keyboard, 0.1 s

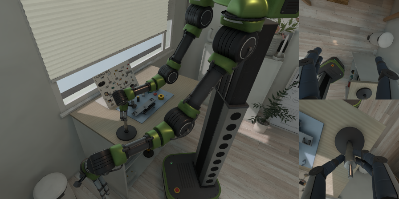R -160 846 908, 0 100 0, -10 0 -100, 19, tips 0 -19 144, 12 17 145, -12 18 146. L -243 783 405, -9 100 -4, -84 -6 54, 126, tips 0 75 145, 12 -74 147, -12 -74 147. Base. Camera 1803, 1 60 80, 100 -1 0

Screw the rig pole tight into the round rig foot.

R> a1 s1 q10
